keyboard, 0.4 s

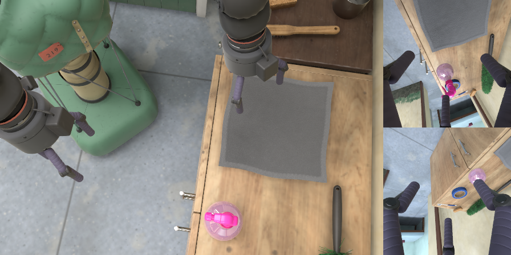R -207 627 121, 27 93 -24, 56 5 83, 88. L 126 662 265, 20 95 -22, 98 -17 13, 102. Camera 922, 1 96 26, 100 -1 0

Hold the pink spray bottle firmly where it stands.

R> d47 f52 s34 k12 q16 l13 x30 L> a6 f52 s53 k10 e21 l12
